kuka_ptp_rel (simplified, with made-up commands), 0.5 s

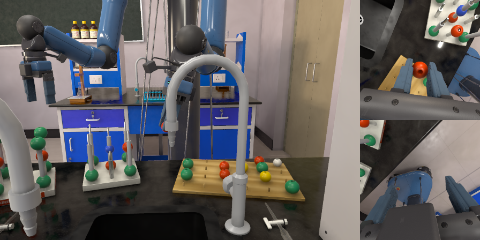R joints 5 11 103 0 -113 1, 487 -250 1002, 0 0 -100, -10 -99 0, 94. L joints 8 2 104 15 -96 126, 486 217 961, 20 -22 -95, -75 -66 0, 28. Torso joints 820. Base. Camera 1067 521 1135, -88 -40 -24, -41 91 -1

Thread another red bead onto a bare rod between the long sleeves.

L: PTP_REL {A1 -14.10, A2 8.12, A3 -8.31, A4 -2.94, A5 3.32, A6 13.16}
L: GRIP(23.6)
